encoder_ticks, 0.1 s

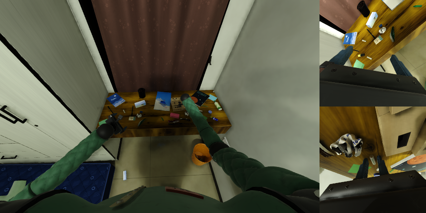R joints 29 12 -23 65 -8 -95 -78, 848 -335 18, 1 -50 -87, 100 3 0, 26. L joints -7 44 -24 129 4 -60 -8, 606 281 211, 76 -6 -65, -56 -56 -60, 110. Torso joints 915. Base. Camera 140 1 911, 65 -1 -76, -1 -100 0
2373,2190,1788,2787,1957,971,1163,26,1972,2553,1778,3516,2093,1368,1953,110,915,0,0,2048

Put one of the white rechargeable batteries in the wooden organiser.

2373,2189,1788,2780,1957,977,1165,26,1972,2553,1778,3516,2093,1368,1953,110,915,0,0,2048
